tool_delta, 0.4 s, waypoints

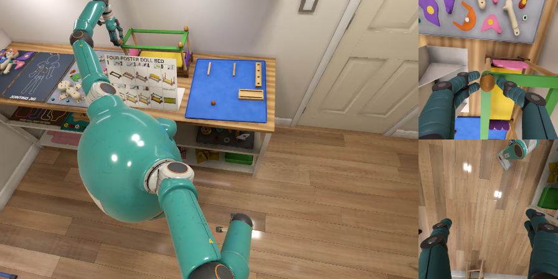R 61 960 112, 0 100 1, -3 -1 100, 126, tips 0 -75 146, 12 74 147, -12 74 147. L -578 777 1160, 2 100 0, 14 0 99, 29, tips 0 24 145, 12 -23 147, -12 -22 146. Base. Camera 1024, -5 86 51, 100 5 0

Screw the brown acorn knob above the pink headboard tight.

R500500500500500498500i500500500m500500500 L502498500500501391501t500500500i500500500m500501500 B500500500
